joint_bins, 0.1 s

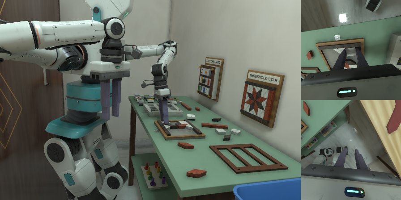R joints 137 82 -117 133 -73 100 65, 300 -330 181, 0 0 -100, -25 -97 0, 33. L joints 102 30 -114 123 76 -68 127, 389 89 36, 21 -4 -98, -50 85 -14, 38. Torso joints 340. Base. Camera 594 -890 392, -27 93 -25, 95 30 6

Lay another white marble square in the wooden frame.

128 128 128 128 128 128 128 66 128 128 128 128 128 128 128 106 128 128 128 128
